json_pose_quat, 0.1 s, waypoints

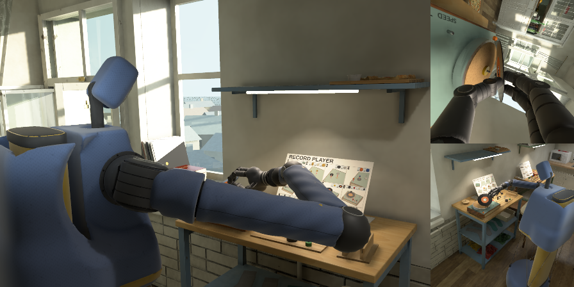R 702 109 186, -10 96 -24, -29 21 93, 0, tips 0 -9 177, 15 9 178, -15 11 178. Base. Camera -401 -1168 623, 61 78 -15, 78 -62 -3
{"arm": {"position": [0.702, 0.109, 0.186], "rotation": [0.053, -0.148, 0.775, 0.612], "gripper": 0.000, "thumb": [0.000, -0.009, 0.177], "index": [0.015, 0.009, 0.178], "middle": [-0.015, 0.011, 0.178]}, "base": [0.000, 0.000, 0.000]}

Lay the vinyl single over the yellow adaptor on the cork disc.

{"arm": {"position": [0.708, 0.140, 0.157], "rotation": [0.038, 0.005, 0.739, 0.673], "thumb": [0.000, 0.002, 0.171], "index": [0.015, 0.000, 0.175], "middle": [-0.015, 0.003, 0.175]}, "base": [0.000, 0.000, 0.001]}
